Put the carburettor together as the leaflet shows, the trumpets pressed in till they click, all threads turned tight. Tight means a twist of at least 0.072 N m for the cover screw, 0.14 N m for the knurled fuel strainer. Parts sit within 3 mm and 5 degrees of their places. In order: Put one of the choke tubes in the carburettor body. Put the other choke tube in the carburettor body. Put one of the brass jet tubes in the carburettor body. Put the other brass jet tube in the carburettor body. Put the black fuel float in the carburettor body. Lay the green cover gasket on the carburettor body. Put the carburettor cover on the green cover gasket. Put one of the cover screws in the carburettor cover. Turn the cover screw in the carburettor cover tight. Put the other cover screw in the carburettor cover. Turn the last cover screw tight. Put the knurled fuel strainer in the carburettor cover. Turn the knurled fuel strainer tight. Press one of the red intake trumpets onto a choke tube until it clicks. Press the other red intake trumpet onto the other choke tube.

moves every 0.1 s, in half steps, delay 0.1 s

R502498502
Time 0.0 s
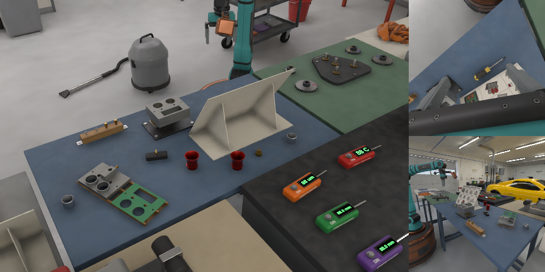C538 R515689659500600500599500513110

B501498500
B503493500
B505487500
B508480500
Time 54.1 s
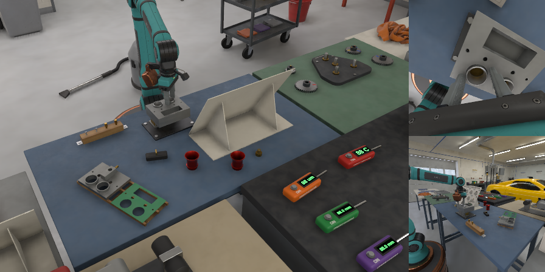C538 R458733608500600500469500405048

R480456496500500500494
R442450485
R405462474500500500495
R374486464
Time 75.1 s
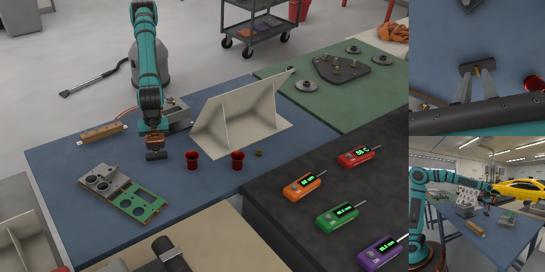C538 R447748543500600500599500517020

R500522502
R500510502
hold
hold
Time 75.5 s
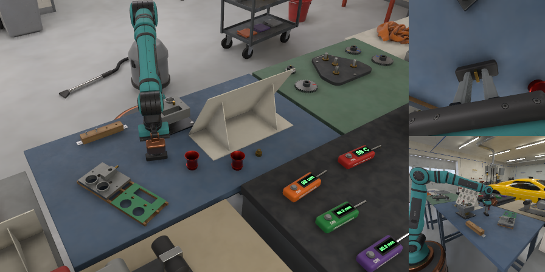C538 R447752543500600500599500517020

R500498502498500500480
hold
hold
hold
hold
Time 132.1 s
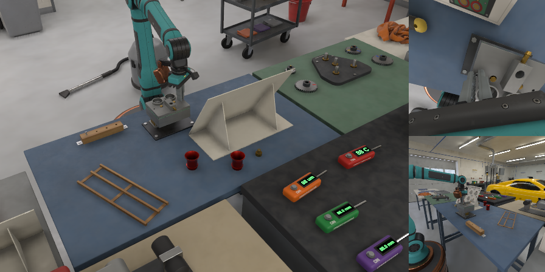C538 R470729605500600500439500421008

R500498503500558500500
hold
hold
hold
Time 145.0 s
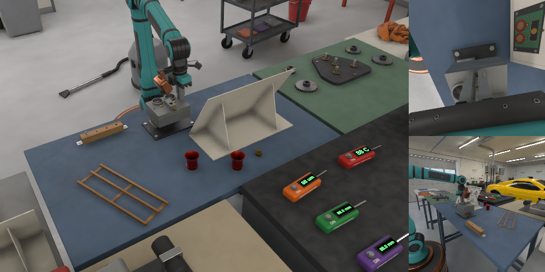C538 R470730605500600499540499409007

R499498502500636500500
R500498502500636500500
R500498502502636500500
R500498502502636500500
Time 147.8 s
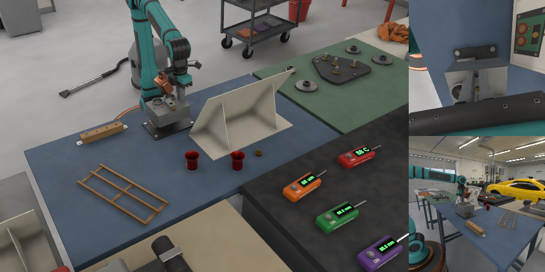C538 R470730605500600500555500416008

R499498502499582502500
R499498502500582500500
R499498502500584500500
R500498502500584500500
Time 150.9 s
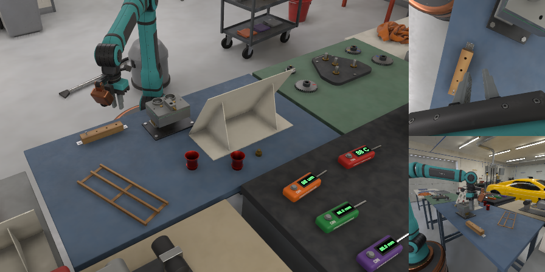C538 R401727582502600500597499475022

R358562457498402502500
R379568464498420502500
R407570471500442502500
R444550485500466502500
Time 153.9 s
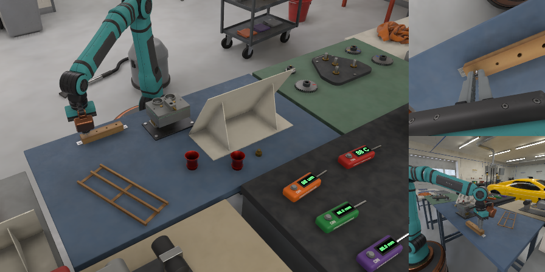C538 R373747572500600500593500537008

R525432508500480500500
R551420512500458500500
R585418520500426500500
R612422527498400499500
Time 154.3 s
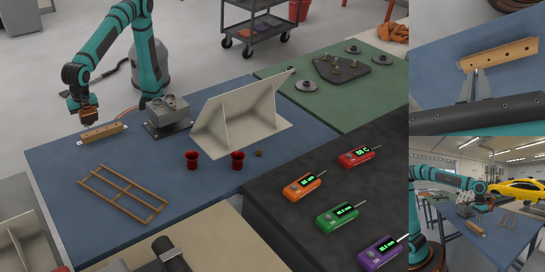C538 R380735574499600500583500556008

R630434532500384500500
R640440534501378499500
R645450535502376499500
R646454536501376497500
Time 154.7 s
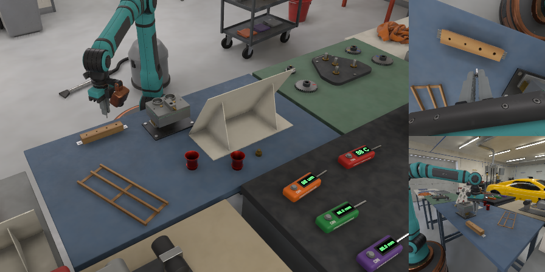C538 R402725579499600500528501596008

R648460535501376498500
R649466536502376498500
R648474535502376498500
R642482535501382498500
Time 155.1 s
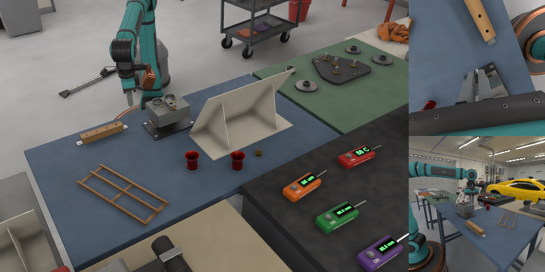C538 R427719585499600500458500591008

R613500527501406498500
R581512520501436498500
R544516511501466499500
hold
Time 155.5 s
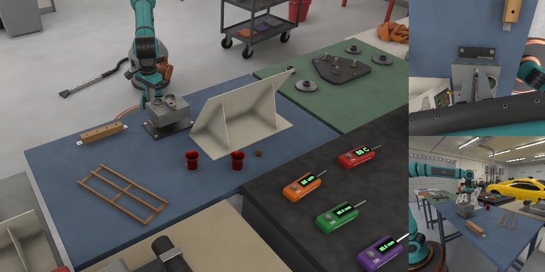C538 R443720588499600500423500564008

hold
R501500502499498498500
R500498503
hold
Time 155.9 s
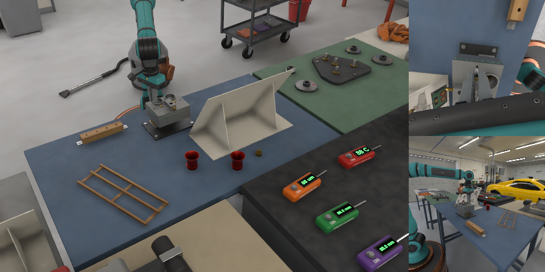C538 R443721588500600500421500562008

hold
hold
hold
R498498501
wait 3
R498500501
R498504501501500502500
R500508503
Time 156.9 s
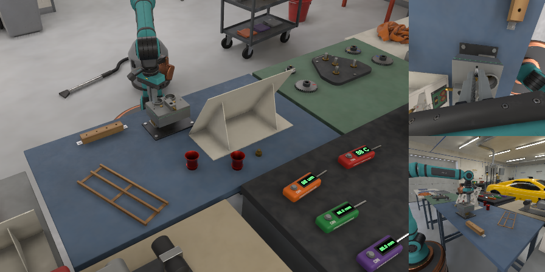C538 R443721588500600500421500562008

R500510503
R500512503500500503500
R500512503
R501512502
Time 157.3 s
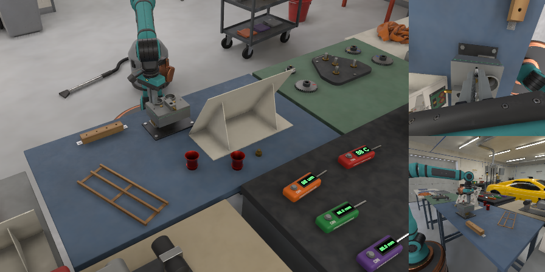C538 R443723588499600500421499562008

R500512500
R498512501
R498512501
R500512503
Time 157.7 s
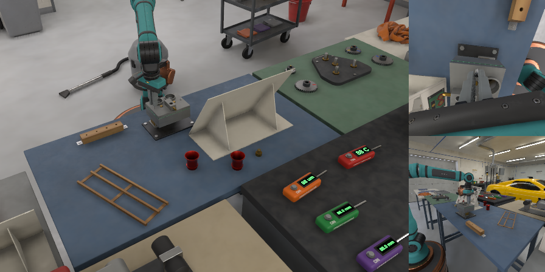C538 R443725588499600500421499562008

R500512503
R500512503
R500512503
R500512503
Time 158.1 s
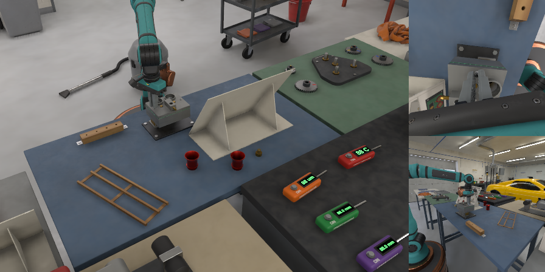C538 R443728588498600500421499562008

hold
hold
R500502503
hold
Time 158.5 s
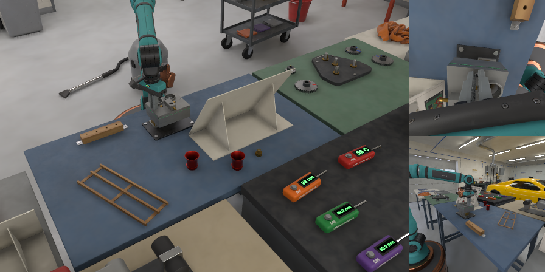C538 R443729588499600500421499562008

hold
R500502503502546499500
R498502501500592497500
R498502501500628497500
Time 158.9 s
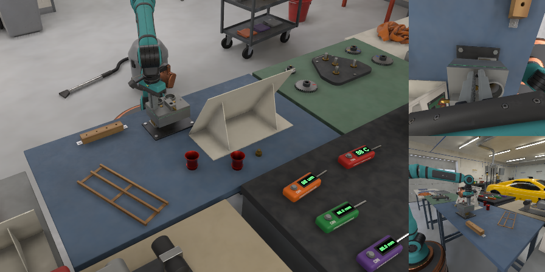C538 R443729588499600500436499577008

R499502502498638499500
R499502502498642499500
R499502502498642499500
R500502502500642500500
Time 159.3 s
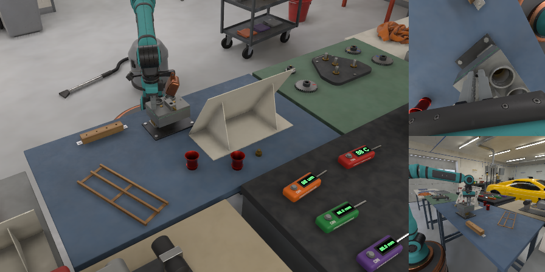C538 R443729588500600500512500599008

R498502502500642500500
R499502503500642500500
R499502503498642501500
R500502503499642501500
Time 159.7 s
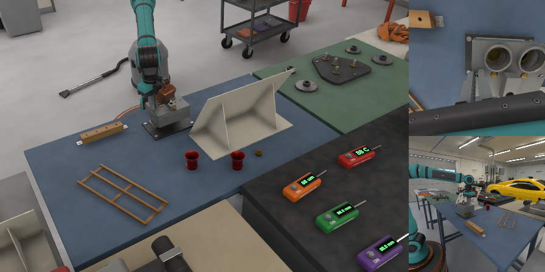C538 R443729588501600500581499559008

R499502502500642500500
R499502502500642500500
R500502502500642500500
R500502502500642502500
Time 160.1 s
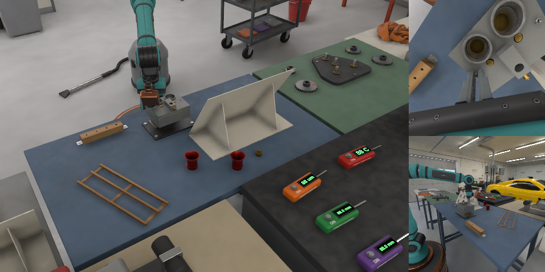C538 R443729588501600500598499480008

R498502502500642502500
R499502503500642500500
R500502503500642500500
R500502503500642500500
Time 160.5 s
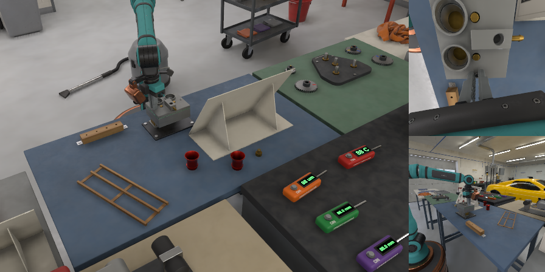C538 R443729588500600499552499415008

R499502502502642501500
R499502502502642501500
R500502502500642500500
R500502502500642500500
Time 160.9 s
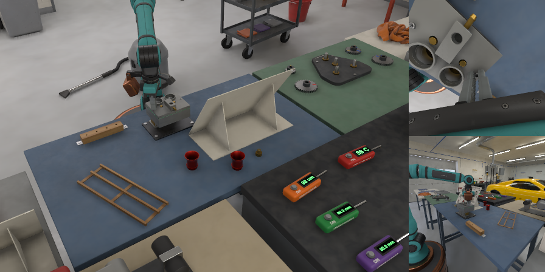C538 R443729588500600500473500404008

R501502502500642500500
R499502503500640500500
R498502501500606500500
R499502502
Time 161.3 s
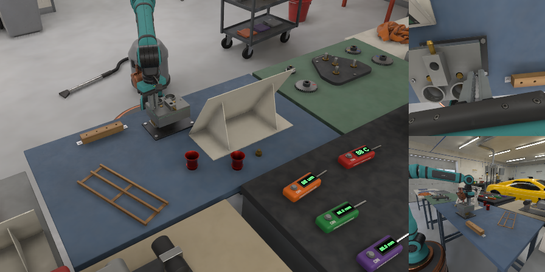C538 R443729588499600500413499451008

R499502502500524500500
hold
hold
hold
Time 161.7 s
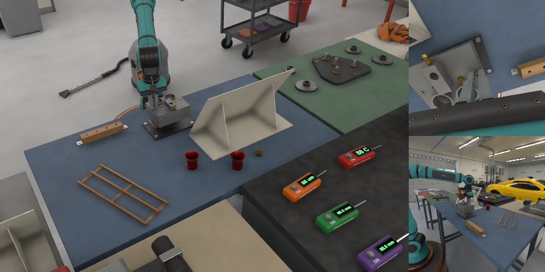C538 R443729588500600500408499460008

R499498502
hold
hold
hold
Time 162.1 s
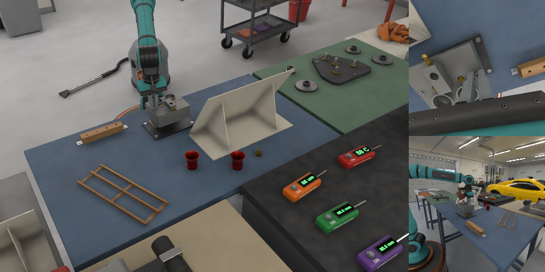C538 R443729588500600500408500460008

R499500502500456500510
R499500502500410500500
R499500502500376500500
R500500503500366500500
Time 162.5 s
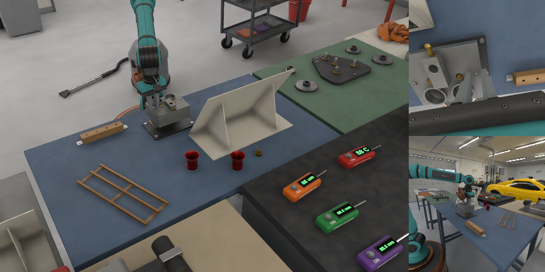C538 R443729588500600500431500428018

R500498503500364500500
R501498502500364500500
R501496502500364500500
R500498502500364500500
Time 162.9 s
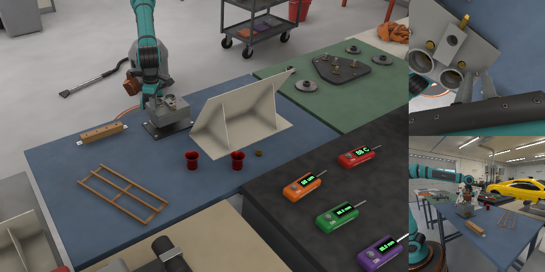C538 R443729588500600500503500400018

R500498502500364500500
R500498502500362500500
R499498502498362499500
R499496502498364499500
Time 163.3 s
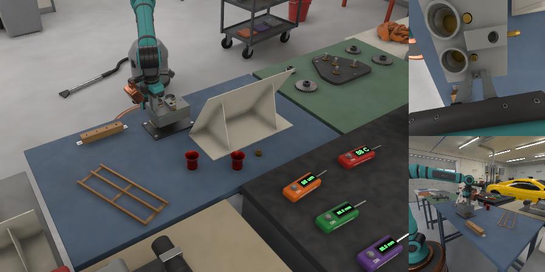C538 R443729588500600500575500433018

R500496503499364499500
R499496503500364500500
R501498502500364500500
R500498502500364500500
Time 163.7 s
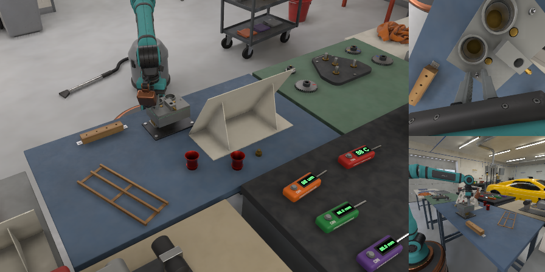C538 R443729588500600500600500507018

R500498502500362500500
R499498502500362500500
R499498502500364500500
R499498502501364498500
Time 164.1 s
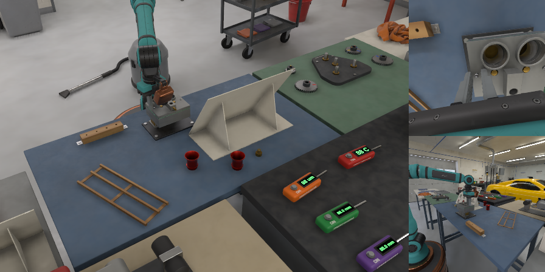C538 R443729588500600500564500577018

R498498501502364499500
R498496501500364500500
R501496502500364500500
R500496502500362500500
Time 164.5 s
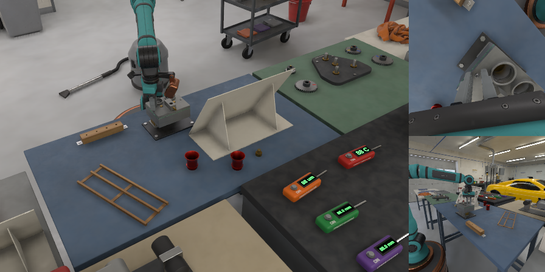C538 R443729588500600500490500599018

R500498502500362500500
R499498502500364500500
R499498502500364500500
R500498503500364500500
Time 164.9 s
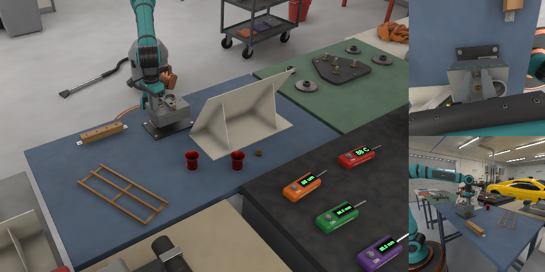C538 R443729588500600500421500562018

R500498503501384502500
R501498502501426502500
R501498502500486500482
R500498500500552500500
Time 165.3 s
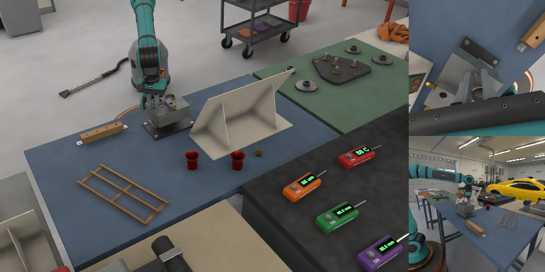C538 R443729588500600500401500517012

R498498502500600500500
R499498502500626500500
R499498503500634500500
R498498501500636500500
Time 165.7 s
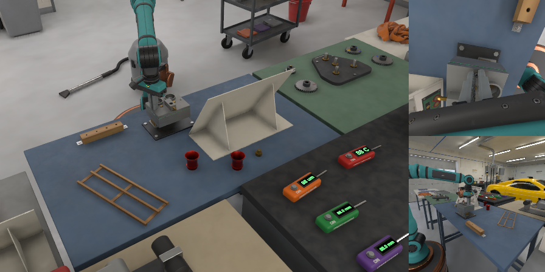C538 R443729588500600500431500572008

R499498501500638500500
R499498502500638500500
R499498502500636500500
R500498502500636500500
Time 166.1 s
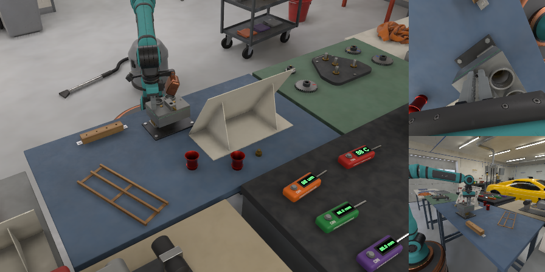C538 R443729588500600501504499600008

R498498502498636500500
R499498502498638500500
R499498503498638501500
R500498503500636500500
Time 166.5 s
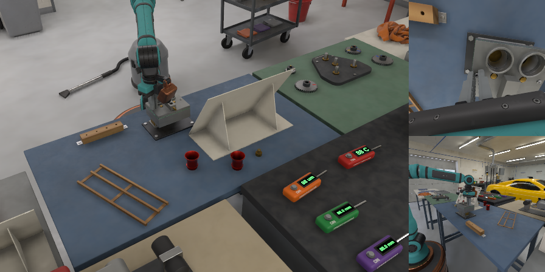C538 R443729588501600500575499566008

R499498501500636500500
R499498502500636500500
R499498502499638502500
R500498502500638502500
